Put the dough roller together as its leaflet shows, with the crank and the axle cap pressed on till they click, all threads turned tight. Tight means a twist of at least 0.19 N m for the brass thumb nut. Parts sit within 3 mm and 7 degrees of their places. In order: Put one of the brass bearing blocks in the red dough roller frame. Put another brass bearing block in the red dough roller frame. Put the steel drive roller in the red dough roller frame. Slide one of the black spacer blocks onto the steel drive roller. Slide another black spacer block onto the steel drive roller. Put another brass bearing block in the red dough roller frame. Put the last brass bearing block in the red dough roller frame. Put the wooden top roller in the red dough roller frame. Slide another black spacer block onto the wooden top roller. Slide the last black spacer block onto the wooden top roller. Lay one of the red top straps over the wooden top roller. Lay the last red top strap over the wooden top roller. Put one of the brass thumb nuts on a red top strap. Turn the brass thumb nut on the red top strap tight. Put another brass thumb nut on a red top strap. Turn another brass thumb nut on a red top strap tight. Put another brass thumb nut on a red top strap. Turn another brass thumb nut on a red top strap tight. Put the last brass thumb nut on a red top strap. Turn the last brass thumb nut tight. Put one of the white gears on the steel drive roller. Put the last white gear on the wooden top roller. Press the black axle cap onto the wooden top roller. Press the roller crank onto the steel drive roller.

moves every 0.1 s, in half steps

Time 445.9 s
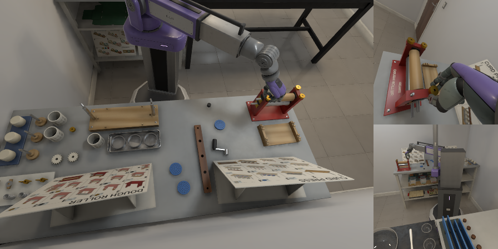C565 R603668364499600502579502439016t514531622i523563623m505561622r492529570l484530560e559619393

R501496496496614499500t503518493i499493498m501495498r500499496l500501498
R501496496496614501500t503516494i499494498m500496498r500499496
R499496496496614501500t502516495i499494499m500497499r500500496l501501499
R499496496498616502500l500501499
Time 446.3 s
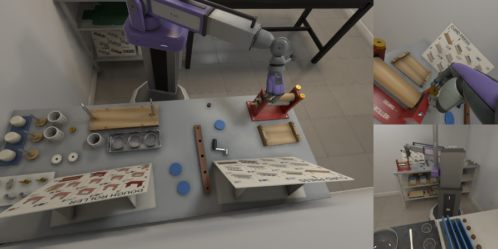C565 R603668364500600501510501400018t515530622i523563622m506562622r492528566l483531558e574619403

R497496495498616502500t503522492i499492498m500494498
R497496495498618502500t504523491m500493497r499500497
R497496495498612502500t504521492m500494497
R497496495500594502500i499493498
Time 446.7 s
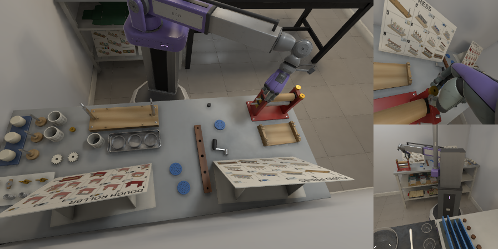C565 R603668364501600500434501425017t514530622i523562622m506562622r492529564l483531556e595619399

R495496495500572502500
R495496495500542502500t505522491
Rt506523491i499492498m499493497
Rt506524490
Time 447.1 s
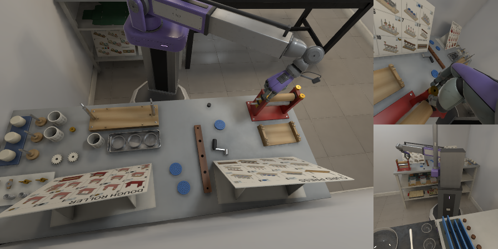C565 R603668364501600500413500450017t514530622i524562622m506562622r492529564l483531556e602619393

R495496495500502502500i498491498m499492497
hold
Rm500493497
R495496495500496500500t502512496i500495499m500497499r500500499
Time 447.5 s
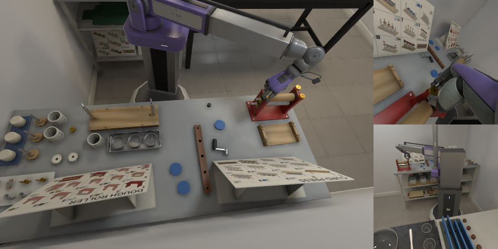C565 R603668364500600500413500451017t515530622i523563623m505561622r492529564l483531556e602619393

R495496493500490500500t499500500i501500500m500501500r500501500l500501500
R495496493500476500500r499500500l499500500
R497496495500456500500t500501500i500501500m500501500r500499500l500499500
R498498498500432500500t501502499i500502500m500501500r500499500l501500500
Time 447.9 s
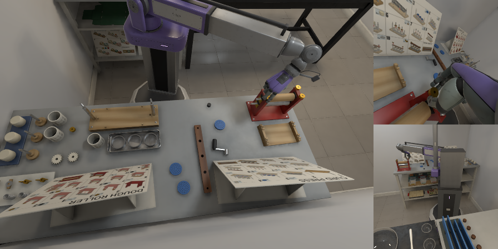C565 R602668363500600501423500436021t515526623i524563623m505562622r491529564l482531556e599618396

R498498500500408500500t500501499i500503500m500502500l501500500
R498498502500390498500t499499499i500504500m500504500
R498496502498384498500m500503500
R500498502498384498500
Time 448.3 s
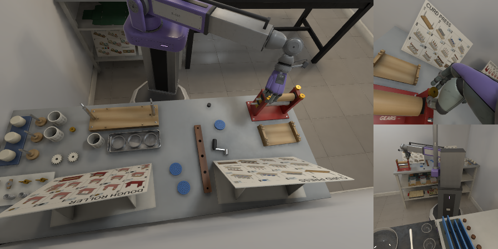C565 R603668363499600501485501401027t515525622i524567623m505566622r492528565l482531556e581619403

R500498502498384498500
R500498502500384498500
R498496502501384496500m500501500r500500503l500500504
R496496501501384496500i500501500r500501505l500500506
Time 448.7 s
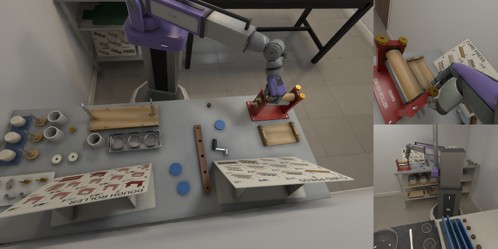C565 R603668364498600501562502421027t515525622i524567623m505567622r492528565l482531557e563619397

R496496501501384496500m501502501r500501505l501499507
R498496502501384496500i500501500m501502501r500503506l500500505
R498496502501384496500i500501500m501502501r500502505l500500505
R496496501503396496500r499502506l500500505
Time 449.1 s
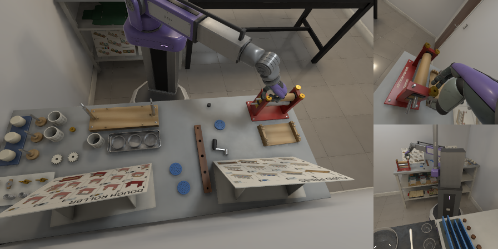C565 R603668365499600499600501492029t515525622i524569623m506569623r492531573l482531564e557619380

R496496499502416498500l500500504
R498496500502444498500l500501502
R498498502502474498500r500500501l500501502
R498498502502492500500
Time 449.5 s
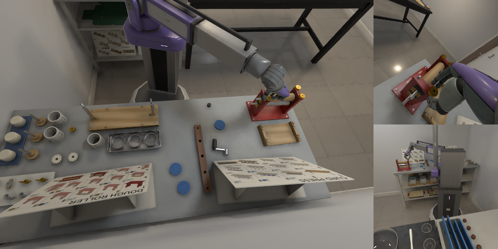C565 R603668365500600500594500535029t515525622i524569623m506569623r491531578l482531568e559619369

Rl500501502
hold
R498498502500498500500t500501500m500498500
R498498502500490500500t500505500i500497500m500495500l500501501
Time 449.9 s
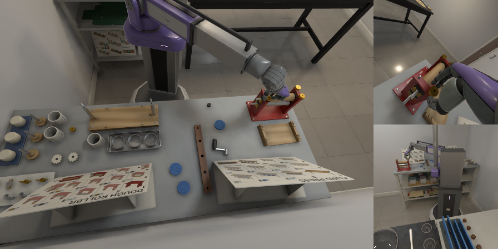C565 R603668365500600500593500536029t515525622i524569623m506569623r491531578l482532570e560619369

R498498500500478500500m500495500
R498498500500472500500t500504500i500497500m500496500
R498498502500476500500t500499500i500497500
R498498502500502500500i500497500
